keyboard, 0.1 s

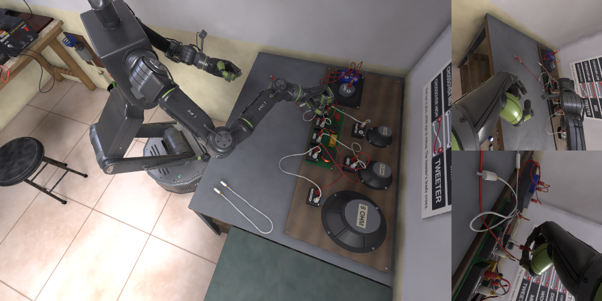R 331 707 521, 67 37 -64, 70 -3 71, 0, tips 19 35 106, 19 55 109, 7 45 64, -10 42 57, -22 42 52. L -12 675 691, 66 11 -74, -60 -51 -62, 4, tips 17 -33 107, 18 -61 108, 7 -43 74, -10 -40 66, -21 -40 59. Base. Camera 807, -8 88 46, 100 9 0

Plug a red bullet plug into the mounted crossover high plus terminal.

R> d1 f9 x1 L> x1
